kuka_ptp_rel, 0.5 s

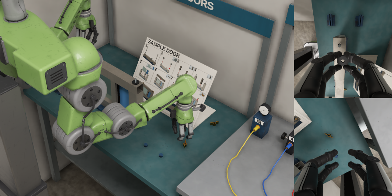R joints 10 -16 81 33 139 121 -110, 503 -270 917, 0 0 -100, -52 -86 0, 25, tips 18 -20 147, 18 21 147, -18 21 146, -18 -20 146. L joints 17 9 72 37 75 -164 -123, 548 335 1069, 0 -1 -100, 100 -1 0, 3, tips 19 9 146, 18 -11 146, -18 -9 146, -18 8 146. Torso joints 780. Base. Camera -498 -970 2121, 57 51 -64, 67 -74 1

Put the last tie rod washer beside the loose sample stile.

R: GRIP(25.4)
L: PTP_REL {A1 3.41, A2 -0.68, A3 -5.01, A4 5.25, A5 -1.59, A6 1.71, A7 -5.01}
L: GRIP(0.0)
L: SET_thumb({thumb_x -0.2, thumb_y -3.1, thumb_z -1.3})
L: SET_index({index_x 0.0, index_y 4.8, index_z -2.0})
L: SET_middle({middle_x 0.0, middle_y 4.6, middle_z -2.3})
L: SET_ring({ring_x 0.0, ring_y -5.2, ring_z -2.8})
